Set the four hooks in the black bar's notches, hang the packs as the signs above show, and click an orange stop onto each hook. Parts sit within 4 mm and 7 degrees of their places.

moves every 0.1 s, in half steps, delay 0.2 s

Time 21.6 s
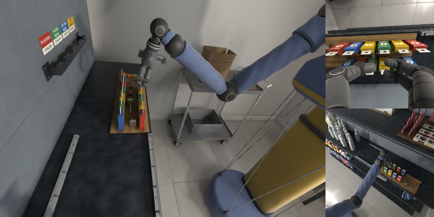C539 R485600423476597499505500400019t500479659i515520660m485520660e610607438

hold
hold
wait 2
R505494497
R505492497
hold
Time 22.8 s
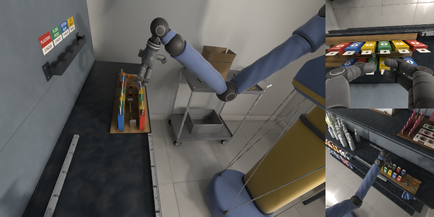C539 R485600423475597499504500400019t500479659i515520660m485520660e610606438

B513467513
B516460516
B517456518
B517457518
B516459517
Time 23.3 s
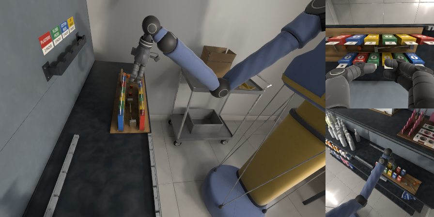C539 R474600427475597498509500400019t500479659i515520660m485520660e600606446

B513467514
B510476510
B505488505
hold
hold
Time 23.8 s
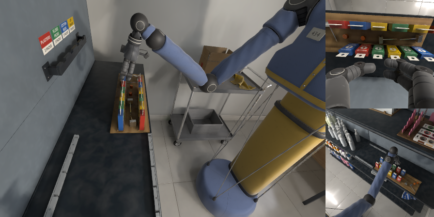C539 R464600430476597497514500401019t500479659i515520660m485520660e587606457

hold
hold
hold
hold
hold
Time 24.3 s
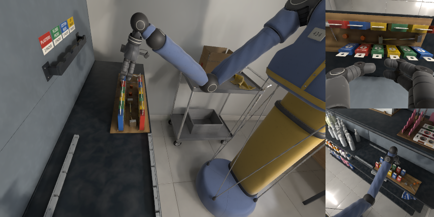C539 R463599430475597497514500401019t500479659i515520660m485520660e586606457

hold
hold
Rt500499504i500494502m500494502
Rt500506505i500493502m500493502
Rt500506505i500493502m500493502
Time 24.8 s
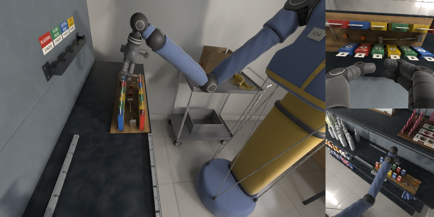C539 R463600430475597497514500401019t500479659i515520660m485520660e586606457

Rt500505503i500495503m500495503
Rt500501502i500498503m500498503
Rt500500502i500500504m500500504
Rt500499502i500503504m500502504
Rt500499502i500503504m500503504
Ri500504504m500504504
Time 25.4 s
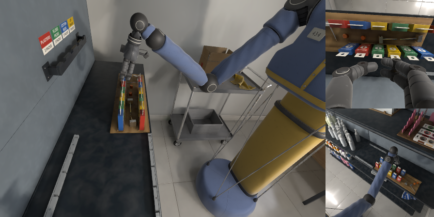C539 R463600430475597497514500401008t500483666i515513667m485513667e586606457

Ri500504504m500504504
Rt500500501i500504504m500504504
Ri500504504m500505504
R508500499500498500500t500498502i500504504m500505504
R531522503502492500500t500494506i500505504m500505504
R554548505504486497500t500491507i500505503m500505503
R543566505502490489500t500492506i500504503m500504503
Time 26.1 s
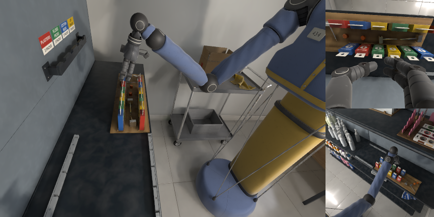C539 R463600430475597497514500401015t500482669i515520674m485520674e586607457

R520572501503496483500
R504572497503498481500m500501501
R499568496503498481500
R500558498503500483500
R502554500504500485500
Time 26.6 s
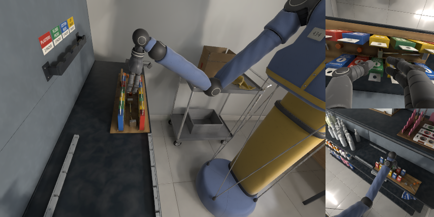C539 R471618431486599498522501402032t500472676i515527678m485527678e594612456

R504546499502500489500
R504536497501500494500
R502526498499500496500
R502516500500500498500
R502506500
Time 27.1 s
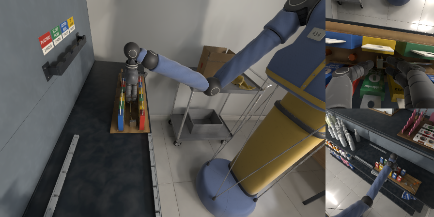C539 R471632431499600500522500403032t500472676i515527678m485527678e593611456

hold
R504496497500500500500
hold
Rt500511500i500490500m500490500
R502498500t500513501
Rt500513500
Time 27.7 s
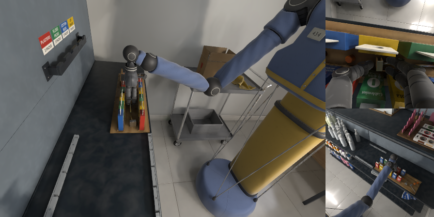C539 R471635431500600500522500403032t500472676i515526678m485526678e593611455

Rt500510499
Rt500514496i500496499m500496499
Rt500518494i500494498m500494498
Rt500520493i500491497m500491498
Rt500521491i500487495m500488496
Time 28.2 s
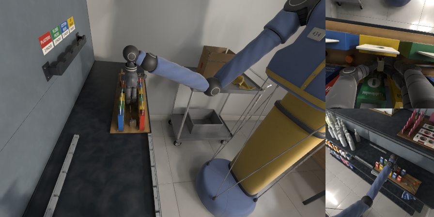C539 R471635431500600500522500403012t500485677i515520679m485520679e593611455

Rt500523489i500484494m500484495
Rt500523487i500483494m500483494
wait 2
R502480500
R502460500501500504500
R504436497500500512500
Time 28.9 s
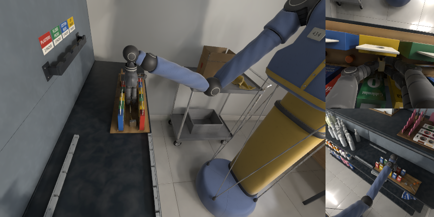C539 R471635431500600500522500403010t500488677i515521679m485521679e593611455

R506422499497500519500
R506410499496500523500
R504406497498500523500e500502510
R495406495497500521500e484490511
R478410487498500514500e467476499
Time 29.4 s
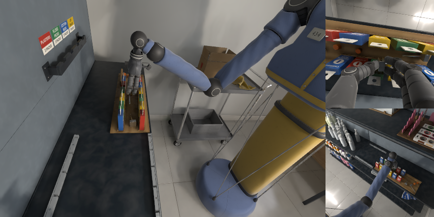C539 R471616431485599497522501403010t500488677i515521679m485521679e594612455

R443446471500500500500
R410486456502500488500
R395510450503500483500
R395518450503500481500
R412536458501500484500
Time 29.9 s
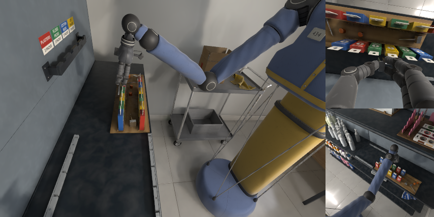C539 R456602424483599498522502403010t500488677i515521679m485521679e582602453

R429554465500500488500
R460574478501500492500
R486584490501500496500
R502590498499500496500
R506588501499500496500
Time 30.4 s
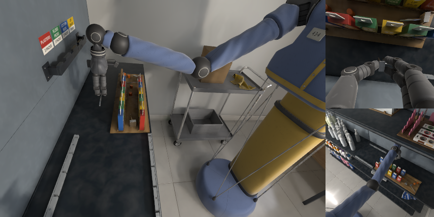C539 R437617416498600500522501402010t500488677i515521679m485521679e563580447

R506568499
R504544499
R502520498
R504510499
hold
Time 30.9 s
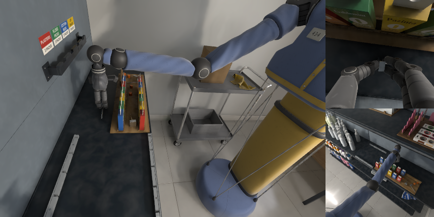C539 R437635416500600500522500402010t500488677i515521679m485521679e564581447

hold
hold
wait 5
Rt500489499i500507500m500507500
Rt500492497i500510500m500510500
Rt500492497
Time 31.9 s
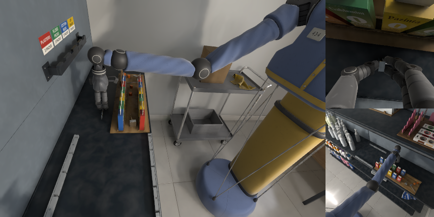C539 R437637416500600500522500402010t500488677i515521679m485521679e564582447

Rt500488499m500506500
R502496500t500490502i500499499m500499499
Rt500493503i500497499m500497499
Rt500498502i500496499
hold
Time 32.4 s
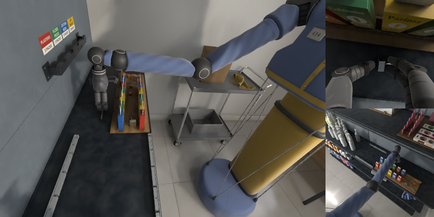C539 R437637416500600500522500402034t500474674i515530679m485530679e564581447

hold
R506462497
R509428494
R529410479499502504500
R553410463499502508500
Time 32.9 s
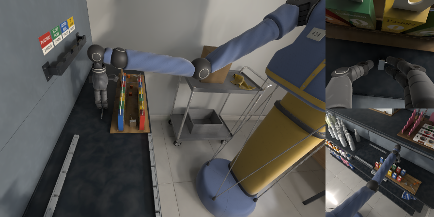C539 R437632416500600500522500402033t500472676i515527678m485527678e564581447

R571414450500502510500
R578418443500504512500
R585432438498504512500e545544491
R591448435498504512500
R596468430498504514500
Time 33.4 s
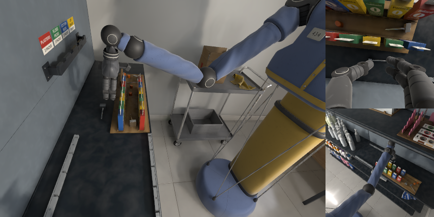C539 R450611406491600499520501402033t500472676i515527678m485527678e573592443

R598480427498504514500
R576492445498502511500
R547498466497500507500
R521500482
R509500492
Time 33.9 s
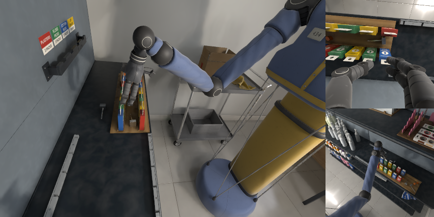C539 R474603389476597497517501401033t500472676i515527678m485527678e588605444

hold
R504496497
R506496497
hold
hold
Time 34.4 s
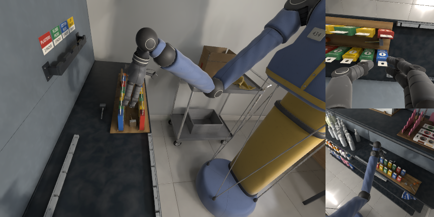C539 R476603387476597496517500401033t500472676i515527678m485527678e590606443

hold
R525528502501504492500
R542558507501508484500
R533574505503506479500
R512576500504502477500
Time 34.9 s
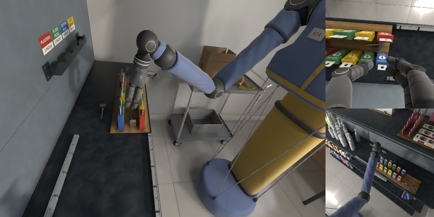C539 R478605387478598496516500401033t500472676i515527678m485527678e591607443

R502576498504500477500
R500570498503500481500
R502556498502500489500
R504544499501500496500
R504530501
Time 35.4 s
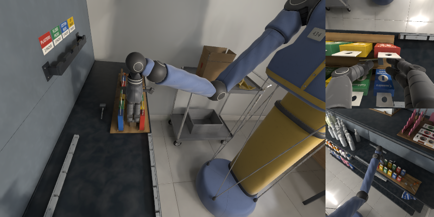C539 R482628388499600500513500401033t500472676i515527678m485527678e593608440

R502518500
hold
R502500498
hold
hold
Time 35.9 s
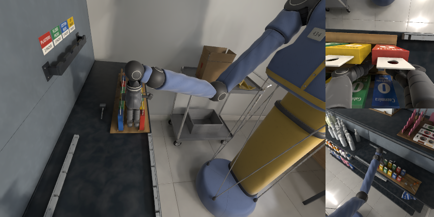C539 R482635388500600500513500401033t500472676i515527678m485527678e595609440

Rt500509500i500490500m500489500
Rt500512501
Rt500513500m500491500
Rt500512499
Rt500515497i500497499m500496499
Rt500516496i500494499m500494498
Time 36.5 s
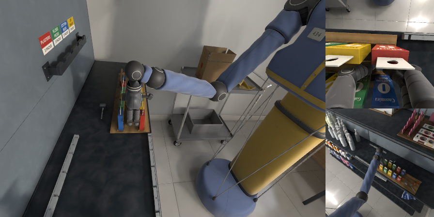C539 R482635388500600500513500401014t500482677i515519679m485519679e595609440

Rt500518494i500491497m500490496
Rt500520492i500486496m500486495
Rt500521490i500483494m500483494
Rt500522488
hold
hold
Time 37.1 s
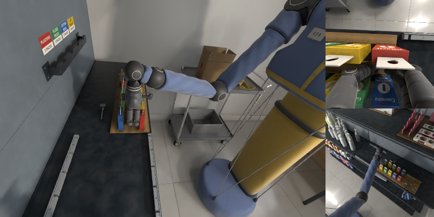C539 R482635388500600500513500401011t500488677i515522680m485521680e595609440

R504480499
R504462499
R502438500499500508500
R504422499498500514500e490498514
R506412499497500521500e493500519
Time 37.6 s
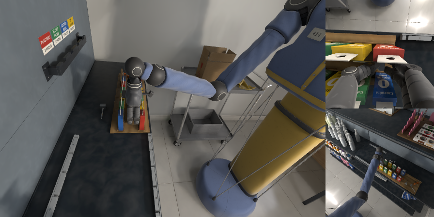C539 R482630388499600500513500401010t500489677i515522680m485521680e594608439

R504408499498500523500e493500521
R499406504498504525500e486496525
R486410516500508522500e475490530
R460444543502520512500e456476540
R434480569506534501500
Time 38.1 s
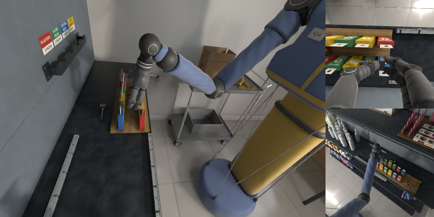C539 R481606389478598498511501401010t500489677i515522680m485521680e592609445

R422500582508540497500
R420508584508540497500
R422510584504538497500
R423508586499536496500
R423506586495536497500
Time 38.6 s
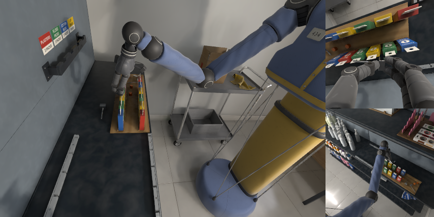C539 R461603410479597511479507402010t500489677i515522680m485521680e578599458

R421508586491536495500
R421510586485536494500
R423512586483536495500
R430524578483532493500
R440540565485528492500
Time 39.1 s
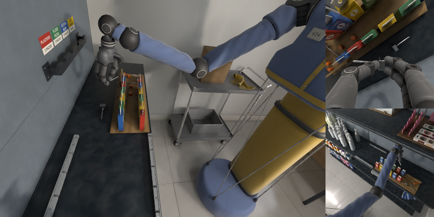C539 R439607434490599508447501415010t500489677i515522680m485521680e565587462

R460562541491518493500
R483578519497508496500
R499584504501502496500
R504582497502500498500
R505560495500500500500
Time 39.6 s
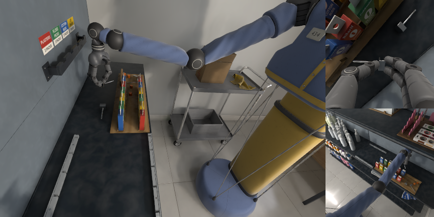C539 R427623447499600500433499426010t500489677i515522680m485521680e557575461

R505538495
R504518497
R504510499
R504502499
hold
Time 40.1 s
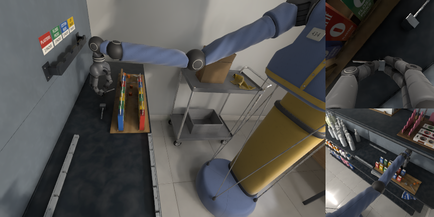C539 R427636446500600500432500426010t500489677i515522680m485521680e557575459

hold
hold
Rt500490499i500504500m500507500
Rt500492497i500505500m500510500
Rt500492497i500507500
Rt500489498i500504500m500506500
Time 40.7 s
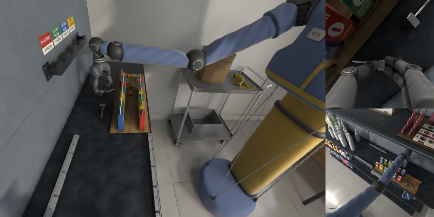C539 R427636446500600500433500426015t500486676i515523680m485523679e557575459

Rt500489502i500499500m500499500
Rt500492503i500498499m500496499
Rt500497503
Ri500500499
Ri500501499
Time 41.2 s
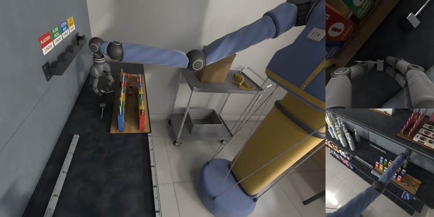C539 R427636446500600500433500426033t500471676i515525679m485528679e557575459

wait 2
R504464499
R507430505500502502500
R524414520495508507500
R545416539488514512500
R559414551482520515500e543558529
